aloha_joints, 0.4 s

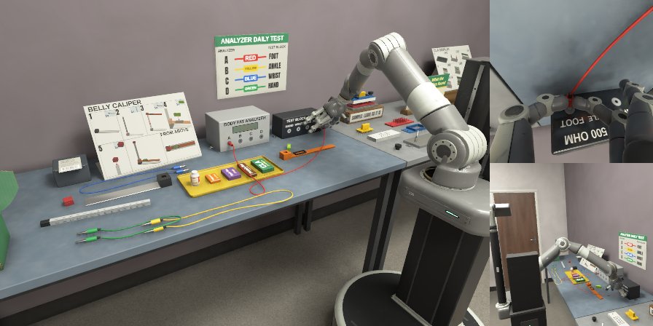R joints 89 47 -30 83 48 53 -158, -93 -731 45, 18 -46 -87, 98 -1 21, 6, tips 0 -17 159, 30 94 176, 0 12 160, -30 95 176. Torso joints 665. Base. Camera 1026 458 604, -44 -79 -43, -87 49 -1
[1.551, 0.825, -0.530, 1.443, 0.830, 0.929, -2.765, 0.04, 0.000, -0.017, 0.159, 0.030, 0.094, 0.176, 0.000, 0.012, 0.160, -0.030, 0.095, 0.176, 0.665, 0.000, 0.000, 0.000]

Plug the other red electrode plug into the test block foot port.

[1.560, 0.851, -0.525, 1.391, 0.810, 0.953, -2.765, 0.00, 0.000, -0.002, 0.149, 0.030, 0.094, 0.176, 0.000, -0.012, 0.144, -0.030, 0.095, 0.176, 0.665, 0.000, 0.000, 0.000]
